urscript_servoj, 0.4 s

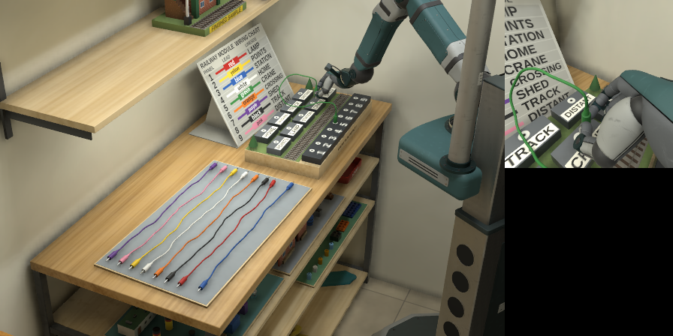R joints 1 49 106 -30 52, 706 30 918, 43 47 -77, 77 -64 4, 1, tips 18 34 106, 18 56 108, 7 44 63. Torso joints 697. Base. Camera -1200 1541 2102, 71 -47 -52, -55 -84 0
servoj([0.0098, 0.8634, 1.8544, -0.5164, 0.9102])
rq_move(252)
set_thumb([0.018, 0.034, 0.106])
set_index([0.018, 0.056, 0.108])
set_middle([0.007, 0.044, 0.063])
set_torso([0.697])
set_base([0.000, 0.000, 0.0000])

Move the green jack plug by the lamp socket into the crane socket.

servoj([-0.0035, 0.9171, 1.8211, -0.5673, 0.9135])
rq_move(255)
set_thumb([0.018, 0.041, 0.103])
set_index([0.020, 0.049, 0.104])
set_base([0.000, 0.000, -0.0004])
